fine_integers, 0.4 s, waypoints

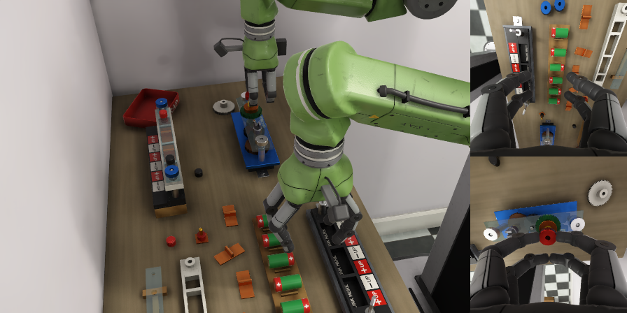R 407 -241 110, 0 0 -100, -10 -100 0, 18, tips 18 -18 131, 18 16 132, -18 8 128, -18 -7 128. L 421 166 150, -1 0 -100, 100 1 -1, 56, tips 18 36 147, 18 -36 147, -18 -36 147, -18 36 147. Base. Camera 587 585 683, -11 -74 -66, -98 17 -3
40665,-24078,10983,-31367,1515,30,1838,1835,-1798,13134,1842,1640,13162,-1842,820,12834,-1842,-735,12830,42092,16568,15045,-22130,-22262,80,5562,1842,3573,14666,1842,-3589,14685,-1842,-3588,14686,-1842,3593,14684,0,0,0

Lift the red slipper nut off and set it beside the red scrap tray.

40662,-24068,12665,-31363,1531,39,361,1835,-1442,12924,1842,972,12837,-1842,1045,12917,-1842,-961,12913,42093,16571,15045,-22129,-22261,84,5630,1842,3638,14686,1842,-3644,14690,-1842,-3643,14690,-1842,3648,14689,-1,-6,0
